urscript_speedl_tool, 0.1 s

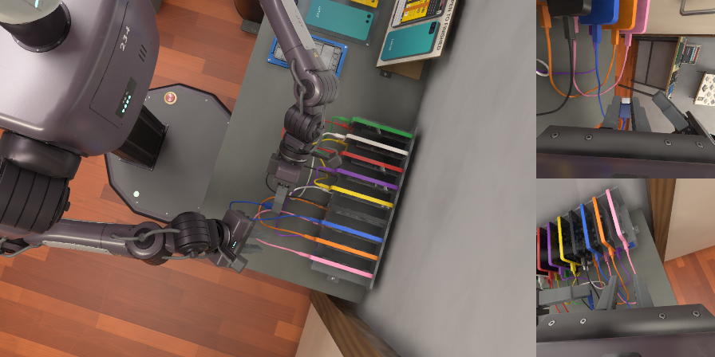R -24 1150 -18, 61 79 -9, -45 26 -85, 23. L 16 1174 65, -26 57 -78, -17 -82 -55, 16. Base. Camera 1334, 0 99 10, 100 0 0

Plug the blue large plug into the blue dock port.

speedl(in_tool([-0.094, -0.049, -0.034, 0.94, 0.08, 0.20]), a=5) # right
rq_move(202) # right
speedl(in_tool([0.001, 0.063, 0.092, 0.00, 0.00, 0.00]), a=5) # left
rq_move(255) # left
set_base([0.000, 0.000, 0.00])
